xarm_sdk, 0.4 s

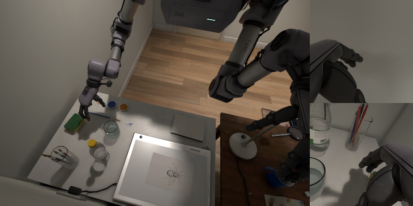R 373 -381 124, 10 17 -98, 89 -46 2, 87, tips 15 -3 125, 25 99 126, 5 99 125, -11 40 66, -27 38 59. L 553 192 501, 39 -42 -82, -91 -28 -30, 96, tips 15 12 123, 26 -105 124, 5 -106 125, -16 -106 122, -40 -102 103. Base. Camera 716 -35 821, -56 -8 -83, -22 97 6
right.set_servo_cartesian([372.6, -381.2, 124.4, 179.1, -11.2, 62.8])
right.set_gripper_position(768)
right.move_thumb(15.2, -2.8, 125.2)
right.move_index(25.2, 98.5, 126.0)
right.move_middle(5.0, 99.4, 125.3)
right.move_ring(-11.3, 40.0, 66.0)
right.move_little(-27.1, 38.0, 59.1)
left.set_servo_cartesian([552.7, 191.6, 501.2, -159.9, -29.8, -83.5])
left.set_gripper_position(850)
left.move_thumb(15.0, 12.0, 123.1)
left.move_index(25.9, -105.4, 124.4)
left.move_middle(5.0, -106.2, 125.3)
left.move_ring(-16.1, -106.3, 121.7)
left.move_little(-39.7, -102.0, 103.2)
base.move(0.0, 0.0, 0.0)

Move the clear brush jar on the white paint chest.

right.set_servo_cartesian([465.8, -428.0, 106.1, 182.7, -25.1, 63.7])
right.set_gripper_position(798)
right.move_thumb(15.1, -6.2, 124.2)
right.move_index(25.2, 98.7, 125.1)
right.move_middle(5.0, 99.4, 125.2)
right.move_ring(-11.3, 40.1, 66.8)
right.move_little(-27.1, 37.9, 59.7)
left.set_servo_cartesian([552.6, 191.7, 501.1, -160.0, -29.8, -83.5])
base.move(0.1, -0.2, 0.0)
